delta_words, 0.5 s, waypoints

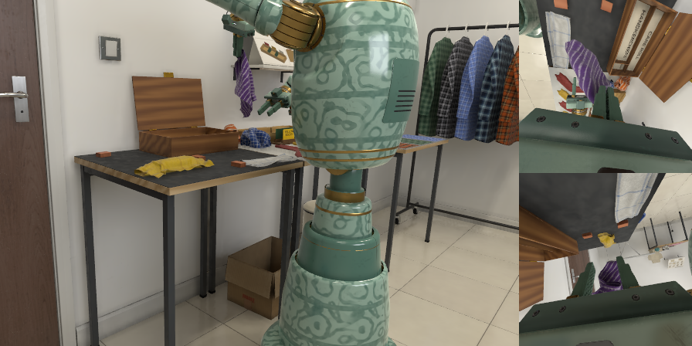R 27 116 1619, -57 51 -64, 75 1 -66, 40. L -84 -99 1521, -6 92 38, -74 -30 60, 2. Base. Camera 1094, 1 22 98, 100 -4 0

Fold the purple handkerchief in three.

R left 10 up 12 near 5 tipnear 9 tipleft 7 L right 0 open 1 B500500500
